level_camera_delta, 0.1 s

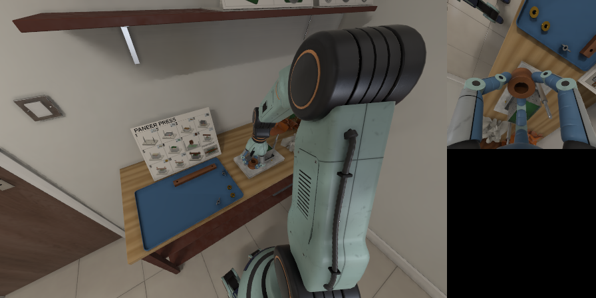R 143 556 457, -1 100 0, -50 -1 87, 40, tips 0 -28 147, 24 14 146, -24 14 147. Base. Camera 712, 0 71 70, 100 0 0

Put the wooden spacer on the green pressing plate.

R544488539500500499485t500511496i486493494m515492494 B500500500
